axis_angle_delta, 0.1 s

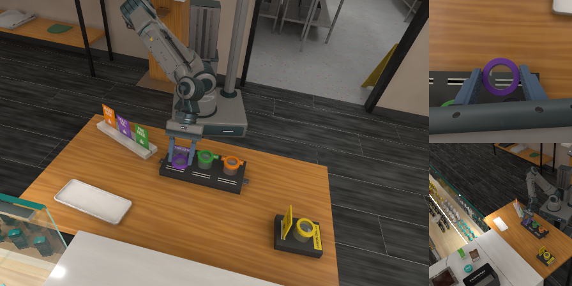R 533 -80 91, 52 -11 -84, -18 -98 1, 52. Camera 1151 -70 748, -72 11 -68, 5 99 10

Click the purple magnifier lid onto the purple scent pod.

position: -4.6 -0.1 0.9; rotation: 0.16 0.40 0.90 2.4; gripper: 4.2
